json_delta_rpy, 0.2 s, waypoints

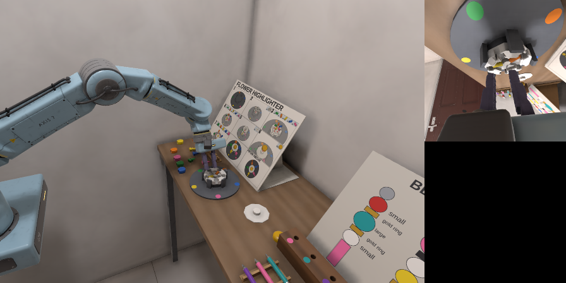R 711 -14 68, 0 -46 -89, 100 0 1, 20. Base. Camera 403 -667 596, 38 77 -51, 90 -43 3

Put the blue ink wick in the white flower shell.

{"arm": {"position": {"x": 14.1, "y": 32.4, "z": 0.7}, "rotation": {"roll": 9.9, "pitch": -1.1, "yaw": -0.1}, "grip": 0.37}}
